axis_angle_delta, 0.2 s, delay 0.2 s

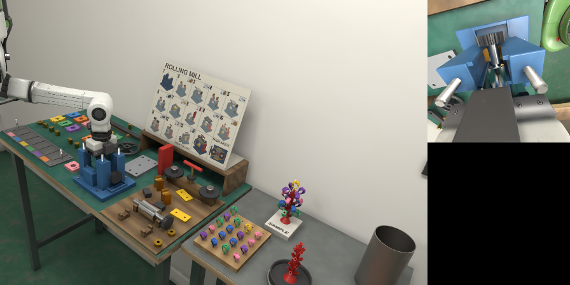R 669 102 64, 0 -1 -100, -99 -14 0, 42. Base. Camera 180 -851 741, 66 59 -46, 71 -70 12

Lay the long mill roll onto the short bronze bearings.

position: 0.0 0.0 0.0; rotation: -0.94 -0.33 -0.02 0.1; gripper: 5.7
base: 0.0 0.0 0.0
